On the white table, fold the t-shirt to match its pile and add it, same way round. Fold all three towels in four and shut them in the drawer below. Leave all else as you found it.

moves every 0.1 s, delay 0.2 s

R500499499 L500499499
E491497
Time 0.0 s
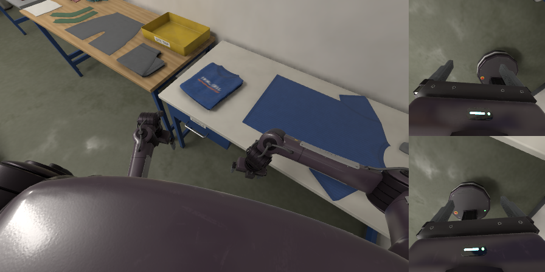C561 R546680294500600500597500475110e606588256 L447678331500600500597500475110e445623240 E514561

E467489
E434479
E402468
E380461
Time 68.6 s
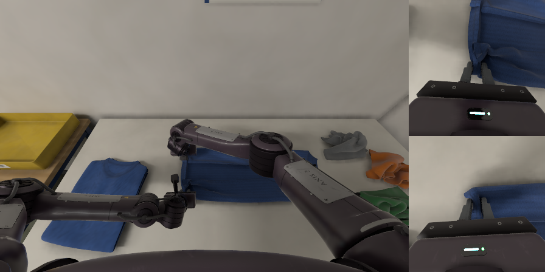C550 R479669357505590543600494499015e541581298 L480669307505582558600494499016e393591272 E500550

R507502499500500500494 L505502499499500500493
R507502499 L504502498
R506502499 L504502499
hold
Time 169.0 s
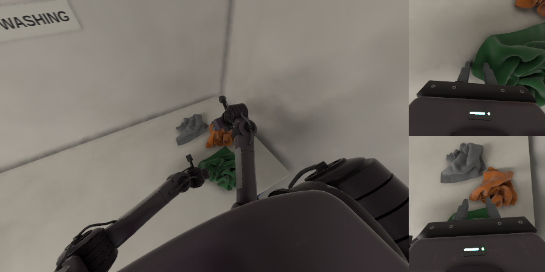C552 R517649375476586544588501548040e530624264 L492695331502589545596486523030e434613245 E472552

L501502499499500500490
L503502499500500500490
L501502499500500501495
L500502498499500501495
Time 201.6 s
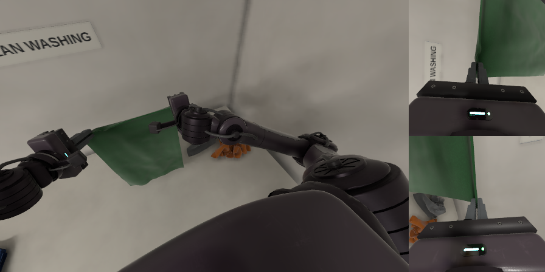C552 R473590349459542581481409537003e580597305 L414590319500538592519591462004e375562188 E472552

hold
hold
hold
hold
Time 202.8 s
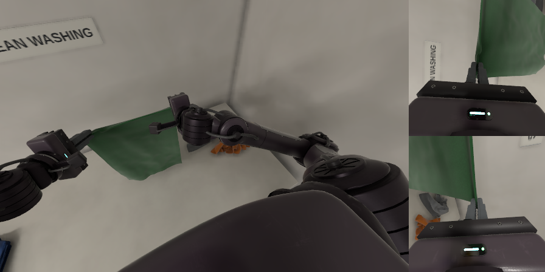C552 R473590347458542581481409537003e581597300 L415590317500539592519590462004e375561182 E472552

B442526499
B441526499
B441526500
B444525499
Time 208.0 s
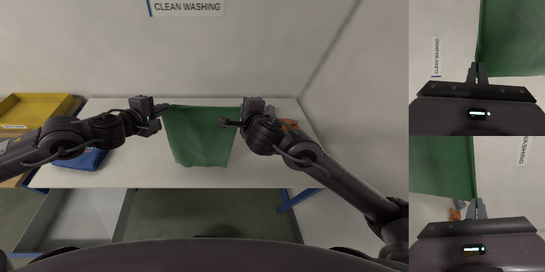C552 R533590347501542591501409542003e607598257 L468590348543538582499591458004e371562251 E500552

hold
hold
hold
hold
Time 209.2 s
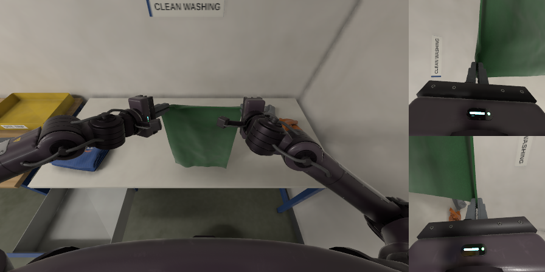C552 R533590346501542591501409542003e607598257 L468590348543538582499591458004e371562251 E500552

R502515517 L501515515
R502515517498499500500 L500515515499499500500
R502513518 L500513517499499500500
R500512519498500500500 L500510519499500500500
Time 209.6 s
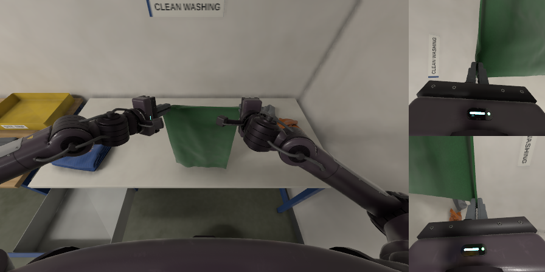C552 R533596353501543590500410543003e608595260 L468596353543539581499590457004e373566255 E500552

R501509521 L500509521499500500500
R500510521499500500500 L500509522499500500500
R501510522498500500500 L500509523498500500500
R501510523 L500510522
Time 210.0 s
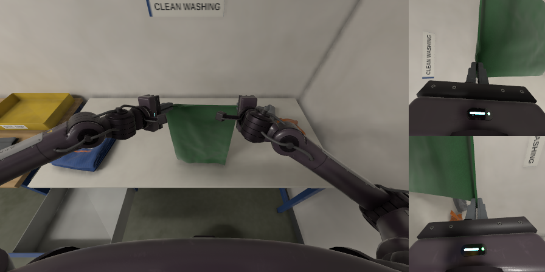C552 R534601362501546589500411546003e605596264 L468601363543541580500589454004e377570261 E500552

R501510522499500500500 L500510521499499500500
R501509521499500500500 L500509521498499500500
R501509521498500500500 L500508522
R501509522498500500500 L500509522499500501500
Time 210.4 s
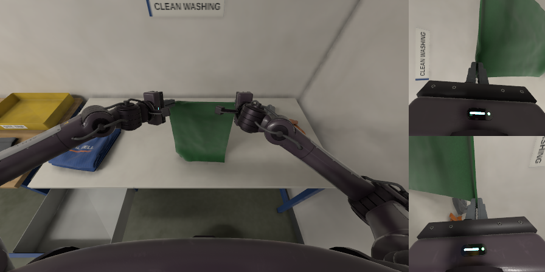C552 R534606372501548588500412548003e601597268 L468606373543544579500588452004e381574267 E500552

R500512522498500500500 L500514521498500500500e514504518
R500516521498500500500 L500517521497500500500
R501517521497500500500 L500517521497500500500
R501518520497500500500 L500517520497500500500
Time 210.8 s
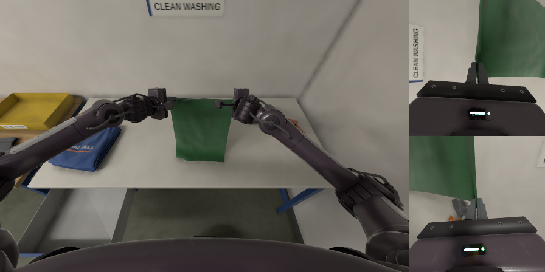C552 R534612383501551586500414551003e595598273 L468612383543546578500586449004e386576274 E500552

R501517520497500500500 L500517520497500500500
R501516518 L500516519
R501509511499500500500 L500510511499499501500
L500502502499499501500
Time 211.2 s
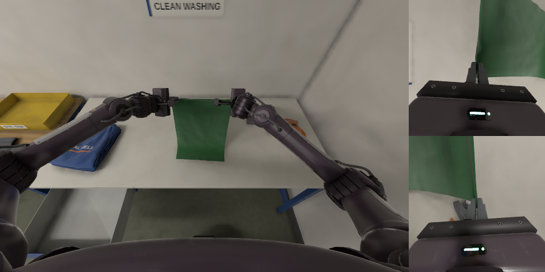C552 R534620392501555583500417555003e590597277 L468620393543549575500584445004e393578280 E500552

hold
hold
hold
hold
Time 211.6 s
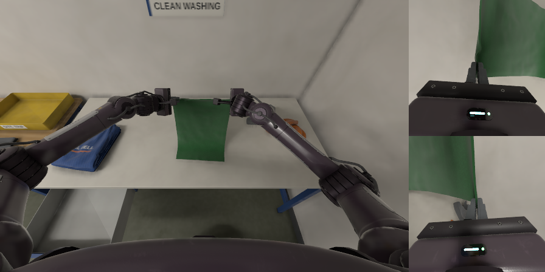C552 R534621394501556583500417556003e589597277 L468621395543550575499583445004e394579280 E500552

R500500501 L499500500
hold
R501499499
hold
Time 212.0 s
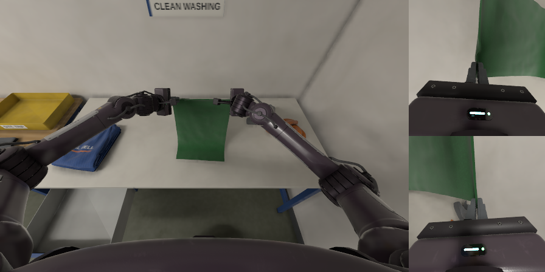C552 R534622395501556583500417556003e589597278 L468622395543551575499583444004e394579280 E500552

hold
hold
hold
hold
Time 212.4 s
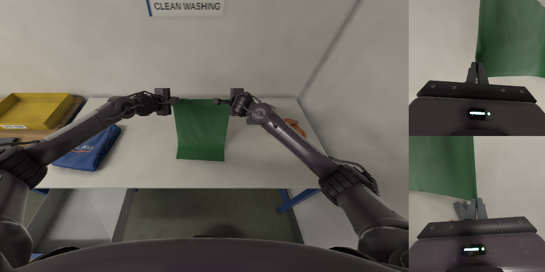C552 R534622395501556583500417556003e589597278 L468622395543550575499583445004e394579281 E500552

hold
hold
hold
hold
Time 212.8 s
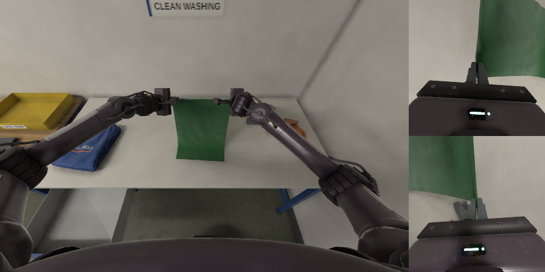C552 R534622395501556583500417556003e589597278 L468622395543550575499583444004e394579280 E500552

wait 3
R501499498
R501499497 L500499497 B501500500
R501499495 L500499495 B503500500
R501500495 L500499495 B504500500
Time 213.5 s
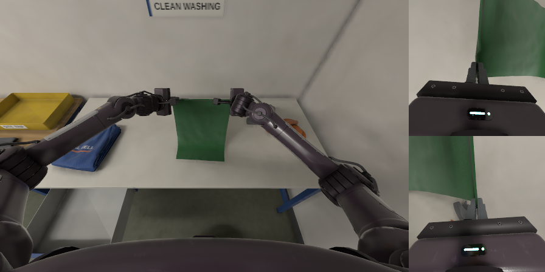C552 R534622395501556583500417556003e589597278 L468622395543550575499583444004e394579280 E500552

R501500495 L500499495 B505500500
R500500493 L500499493 B506500500
R500499491 L500499491 B507500500
R500499490 L500499490 B508500500
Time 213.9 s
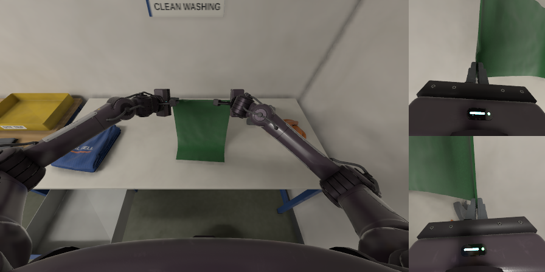C552 R534622393501556583500417556003e590598277 L468622393543550575499583444004e393579280 E500552

R500498489 L500499489 B509500500
R501499489 L500500489 B510499500
R501500488 L500500488 B511499500
R501500487 L500499487 B512500500
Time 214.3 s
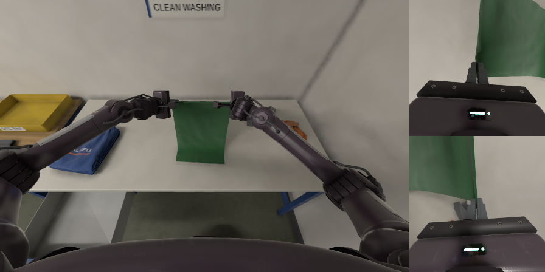C552 R533622389501556583500417556003e592598275 L468622389543550575499583445004e391579277 E500552

R500499486 L500499486 B513500500
R500499486 L499499485 B514500500
R500499485 L499499484 B514500500
R500499484 L500499484 B515500500
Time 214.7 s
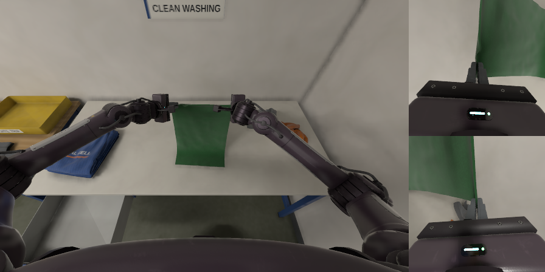C552 R533622383501556583500417556003e595599272 L467622384542550575499583445004e387578274 E500552

R501499483 L500500484 B515499500
R501499483 L500500483 B516499500
R501500483 L500499483 B516500500
R501500483 L500499483 B516500499
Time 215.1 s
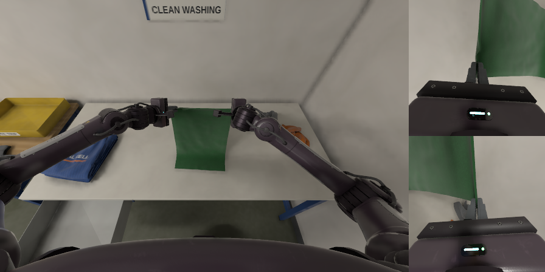C552 R533622377501556583500417556003e598599269 L467622377543550575499583444004e384578270 E500552

R499499483 L499500482 B516500499
R500499483 L499499482 B517499500
R500499482 L500499482 B517499500
R501500483 L500500483 B517500500
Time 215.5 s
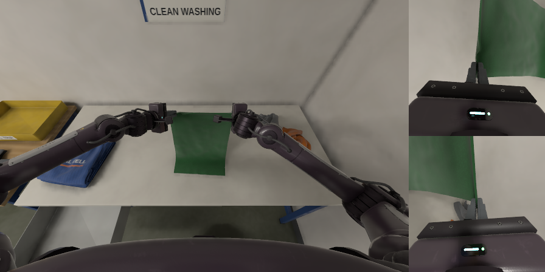C552 R533622370501556583500417556003e601599266 L467622370542550575499583445004e381577266 E500552

R501500483 L500499482e495494494 B517500500
R500499483 L499499482 B516500500
R500499482 L500499483 B516500500
R500499482 L500500482 B516500500
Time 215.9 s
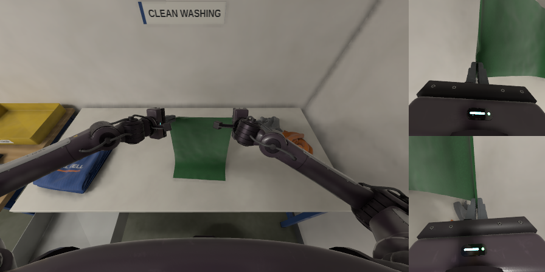C552 R533622362501556583500417556003e605598262 L467622362542550575499583445004e378574261 E500552

R500499484 L499499484 B515499500
R501500485500500500500 L500499485 B514499500
R501500485 L500499485 B514500500
R500500485 L501499485 B514500500
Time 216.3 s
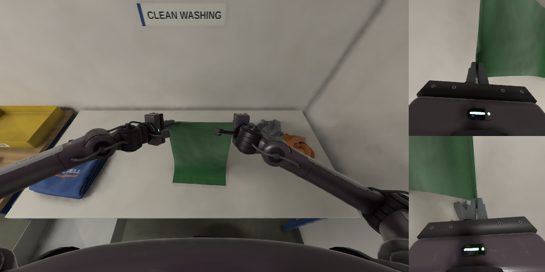C552 R532622356501556583500417556003e608595260 L467622356543550575499583444004e376573258 E500552

R500499487 L499500486 B513500500
R500499488 L499500487 B512500500
R500500488 L500499488 B511500500
R500499488 L500499489 B510499500
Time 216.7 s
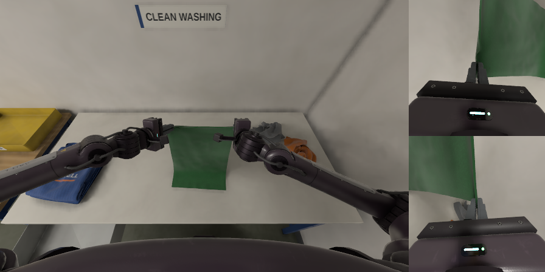C552 R532622349501556583500417556003e611593259 L466622350543550575499583444004e374571254 E500552

R501499489 L500499489 B509499500
R501500490 L500499491 B508500500
R501500492 L500499492 B507500500
R500499493 L500500493 B506500500
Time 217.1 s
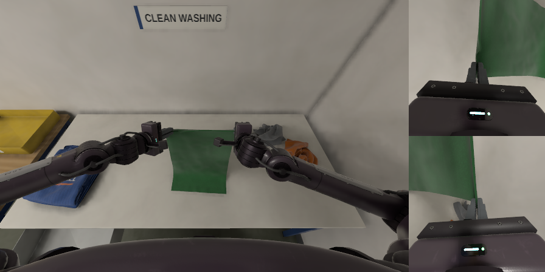C552 R532622346500556583500417556003e613590259 L466622346542551575499583444004e373570252 E500552

R499500494 L500500494 B505500500
R500500495 L500499495 B504500500
L500499496
R501500497
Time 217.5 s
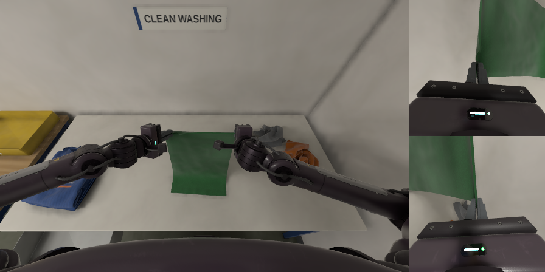C552 R532622344501556583500417556003e614588260 L466622344543550575499583444004e373569251 E500552

L500499497
hold
hold
R500500499
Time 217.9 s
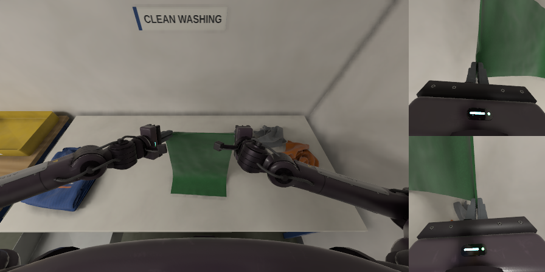C552 R532622343501556583500417556003e614587260 L466621343543550575499583445004e372569250 E500552

L500500500
hold
hold
hold
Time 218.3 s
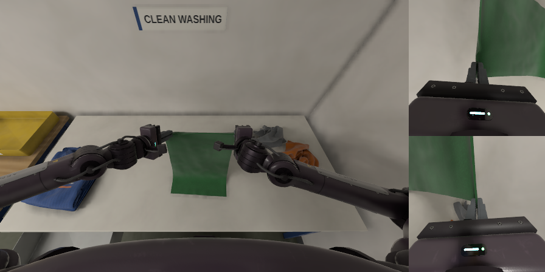C552 R532622343501556583500417556003e614587260 L466622343543551575499583444004e372569250 E500552

hold
hold
hold
hold
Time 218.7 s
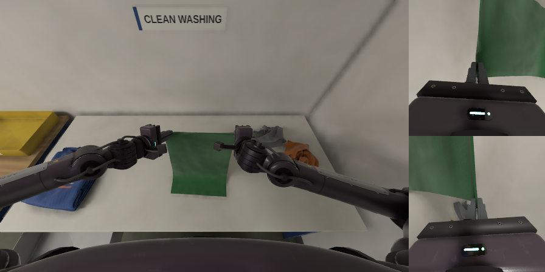C552 R532622343501556583500417556003e614587260 L466622343543550575499583445004e372569251 E500552

hold
hold
R499509509498500500500 L500509510497500500500
R499519521495500500500 L499518521495500500500
R499523525494500500500 L499522526494500500500
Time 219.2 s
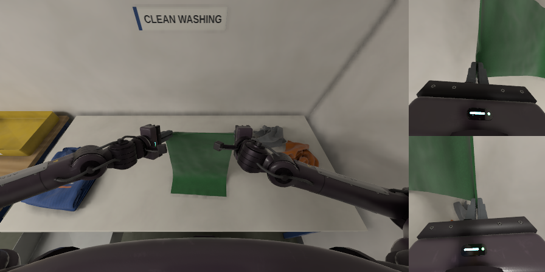C552 R532623345500557582500418557003e612590260 L466623346542552574499582443004e373570252 E500552

R499522525494500500500 L499522525493500500500
R500521524494500500500 L499521524493500500500
R500521522494500500500 L499520522494500500500
R500521519495500500500 L499520521495499500500
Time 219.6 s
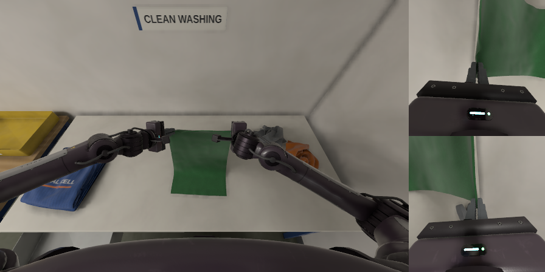C552 R531634356500564576500424564003e602603258 L466634357543559569499576435004e378576260 E500552

R500520518496500500500 L500521521495499500500
R500521518496500500500 L500522521495500500500
R500521518495500500500 L500522521495500501500
R501521517495500500500 L500521521496500501500
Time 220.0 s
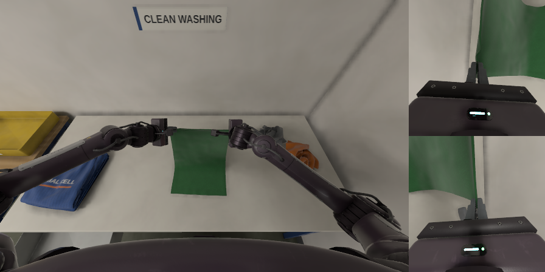C552 R531643365501570571500429570003e594607262 L466643367543563564500571430004e385582268 E500552

R501520514496500500500 L500520518496500500500
R498515499497500501500 L498515502496500500500
R496509484498500500500 L495509487
R494506476498500500500 L494506479498500500500
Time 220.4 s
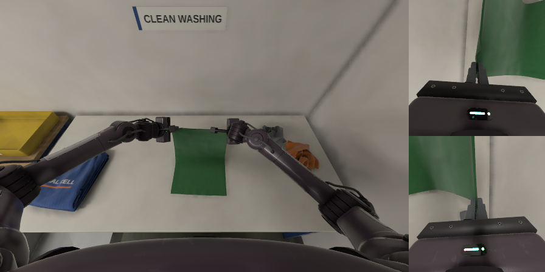C552 R531652370500575566500434575003e589608264 L465652373543568560500566425004e391585272 E500552

R495508475498501500500 L495507478498500500500e494497494
R497513476 L497512478
R500518476 L500518477499500500500
R501520475 L500520475
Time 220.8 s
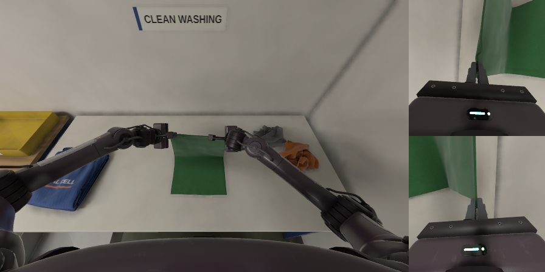C552 R528657361501576565501435576003e591609261 L463657365543569559499565424004e387584269 E500552

R501519474 L501519474
R501518473 L500519473
R501519473 L500518473
R501520473 L501519474
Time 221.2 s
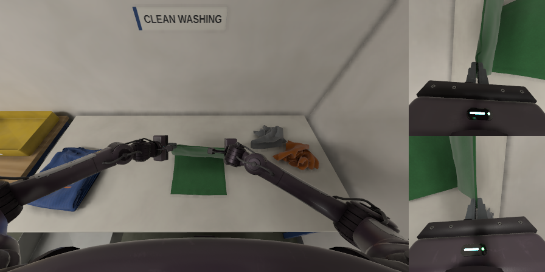C552 R528667348501576565501435576003e597607257 L463667353543569558499565424004e385586263 E500552

R500520474 L500520474
R499522474 L499522475
R498524475501499500500 L499524475
R498524475 L499524475501500500500
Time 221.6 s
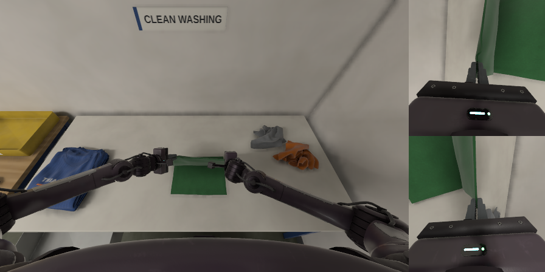C552 R528676337500576565501435576003e600606255 L462676342543569558499565424004e383589258 E500552

R498524475501500500500 L499524475
R498525475 L498525475501500500500
R498525475501500500500 L498525476502499500500e504509495
R498525475502500500500 L499525476
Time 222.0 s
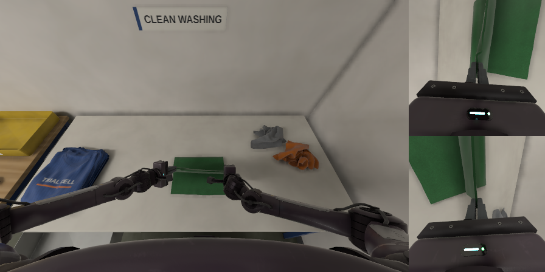C552 R527686328500575566500434575003e599607255 L462686333543568559499566425004e384592254 E500552

R498523476 L498522477501500501500
R499513485 L499513485
R500504495 L500504495
hold
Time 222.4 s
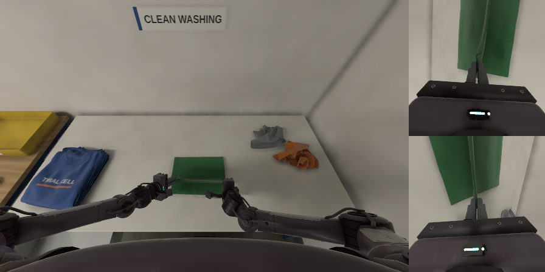C552 R526695319500574567500433574003e596610254 L461695324542567561499567426004e386596252 E500552

hold
hold
hold
R500499498
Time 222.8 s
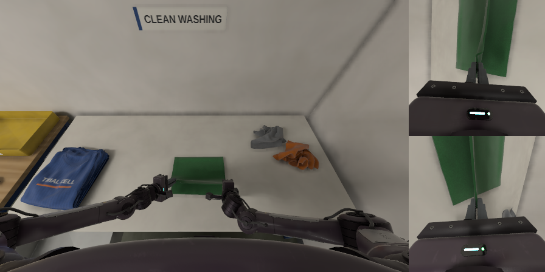C552 R526696319500574567500433574003e596610253 L461695324542567560499567426004e386596251 E500552

R500499498 L501499498
hold
hold
hold
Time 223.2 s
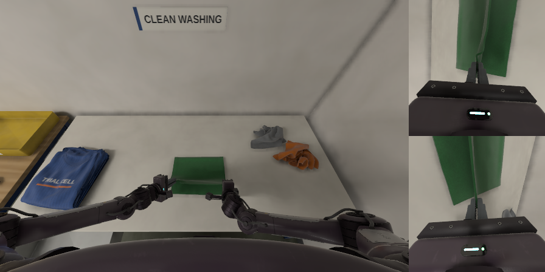C552 R526695319500574567500433574003e596610253 L461695324542567561499567426004e386596252 E500552

hold
R500505495498500500500 L501505493498499501500
R500512490496500500500 L502512486496498502500
R501515488496500500500 L502515484495498502500
R501514489496500500500 L502514485496498502500
R500511491496500500500 L502512488496499502500
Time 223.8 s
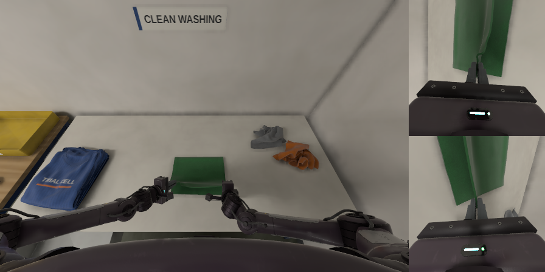C552 R526699316500577564500436577003e595611252 L462699320540570559500564423004e387597251 E500552

R501509493497500500500 L500509491497499501500
R501508494498500500500 L500507493497500500500
R500506494498500500500 L501507493
R500503496
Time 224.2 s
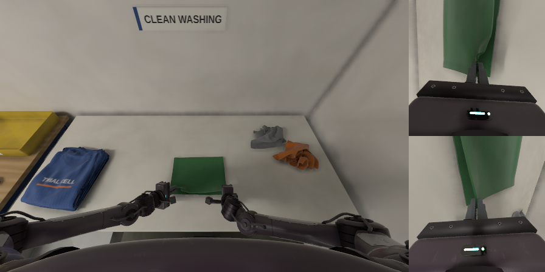C552 R526704313500580560500440580003e594612251 L462704316538574556500560420004e388599250 E500552

R500501498 L500501498499500500500
hold
hold
R501499499500500500517 L501499499500500500516
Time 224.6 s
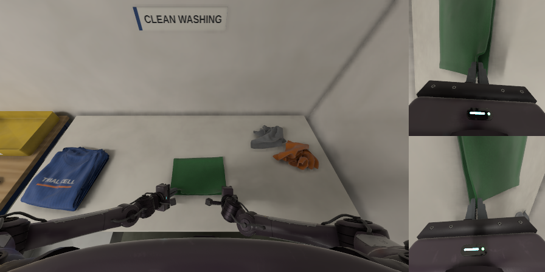C552 R526706312500581559500441581003e594613250 L462706315538575554500559419004e388600250 E500552

hold
hold
L500499499
hold
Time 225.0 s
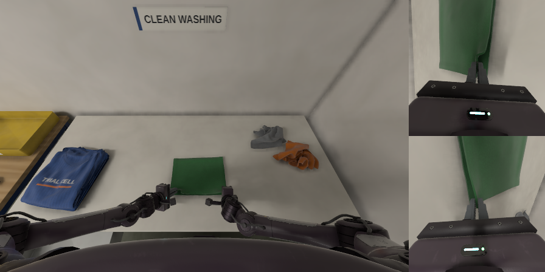C552 R526706312500581559500441581020e594612250 L462705315538575554500559419006e388600250 E500552

hold
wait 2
R500499498 L501499498
R500499494 L501499494
R501499489 L500499489
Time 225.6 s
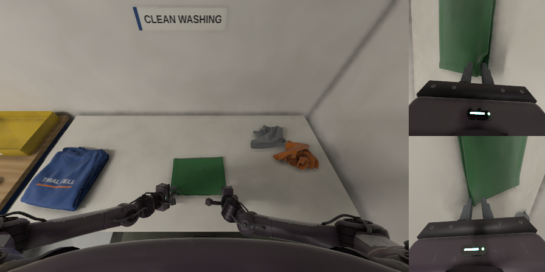C552 R526705312500581559500441581020e594612250 L462705315538575554500559419020e388599250 E500552

R501499486 L500499486
R500499486 L501499486
R500499487 L501498487
R501498488500501501526 L501497488500501501527
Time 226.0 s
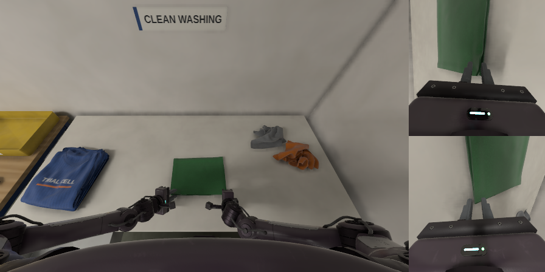C552 R526705307500581559500441581020e595612249 L462705310538575554500559419020e387599248 E500552

R500490493500505504500 L503489492498505507500
R499481498499509506500 L506480498497509512500
R500477501498511507500 L508475502496511514500
R500478501498512508500 L508474502495511514500
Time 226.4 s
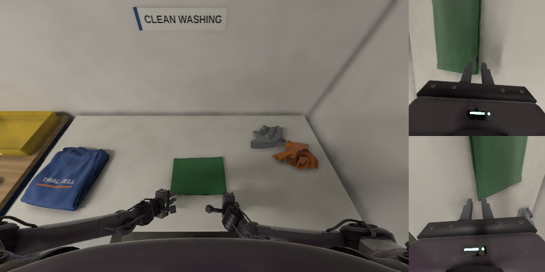C552 R525701304500581558509442581030e597612247 L463700307534580550488556418023e385596249 E500552

R499477501499512509500e507496496 L508474501496511515500
R500477500499512508500 L507475500496511515500
R500477500498512508500 L507474501495511514500
R499479500498511508500 L507475502495509513500
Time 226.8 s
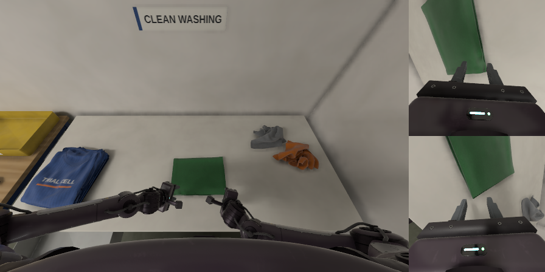C552 R525691305501583556531447579046e600610245 L466689307523589539463546419047e384592255 E500552

R500484501500509506500 L508481505497499507500e511504517
R500489500500508505500 L509487509498489500500
R499491499500508505500 L510491510497484496500
R499491499501507505500 L510491510497483495500
